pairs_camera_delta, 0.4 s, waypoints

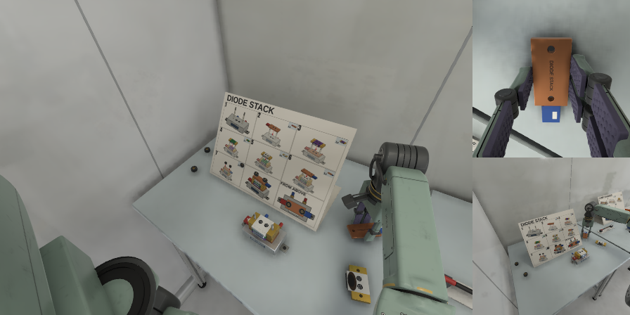R 346 187 606, 11 73 67, -3 -67 74, 37. Base. Camera 612, -11 -73 -67

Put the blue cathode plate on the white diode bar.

position x=-62 y=-3 z=-53 rotation rx=+1.5 ry=+9.2 rz=+8.0 grip=-8
